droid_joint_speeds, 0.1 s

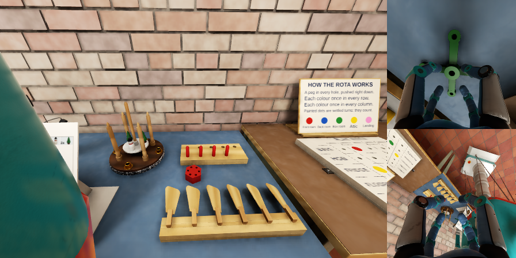R joints 81 107 -51 129 -46 79 77, 299 -298 1256, 11 40 -91, -87 48 11, 40, tips 0 -26 123, 27 0 123, 0 27 123, -27 0 123. L joints -3 97 -90 64 6 24 -136, 0 810 831, -1 16 -99, 76 -63 -11, 52, tips 0 33 123, 33 0 123, 0 -33 123, -32 0 124. Torso joints 543. Base. Head 46 28. Camera 139 66 1165, 61 63 -47, 72 -70 0

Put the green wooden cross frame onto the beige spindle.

[0.00, 0.00, 0.00, 0.00, 0.00, 0.00, 0.00, 0.68, 0.000, 0.000, 0.000, 0.000, 0.000, 0.000, 0.000, 0.000, 0.000, 0.000, 0.000, 0.000, -0.03, -0.04, 0.02, -0.06, 0.04, 0.02, -0.04, 0.59, 0.000, 0.000, 0.000, 0.000, 0.000, 0.000, 0.000, 0.000, 0.000, 0.000, 0.000, 0.000, 0.000, 0.000, 0.000, 0.00, 0.00, 0.00]
